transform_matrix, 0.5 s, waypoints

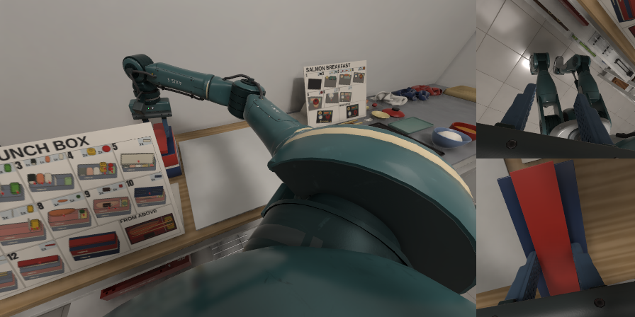R 589 -280 131, 4 7 -100, 53 85 8, 40. L 282 234 221, -4 -27 -96, -12 -95 27, 50. Base. Head -53 42. Camera 79 -67 445, 45 -59 -67, -80 -60 0
right matrix: -0.849 0.527 0.040 0.589 0.529 0.846 0.066 -0.280 0.001 0.077 -0.997 0.131; gripper: 0.040
left matrix: 0.993 -0.115 -0.038 0.282 -0.121 -0.955 -0.272 0.234 -0.005 0.275 -0.962 0.221; gripper: 0.050
base: 0.000 0.000 0.000
head: -0.927 0.733

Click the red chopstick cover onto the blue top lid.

right matrix: -0.849 0.529 0.007 0.589 0.529 0.849 0.014 -0.279 0.001 0.015 -1.000 0.121; gripper: 0.030
left matrix: 0.993 -0.115 -0.038 0.282 -0.121 -0.954 -0.273 0.234 -0.005 0.275 -0.961 0.221
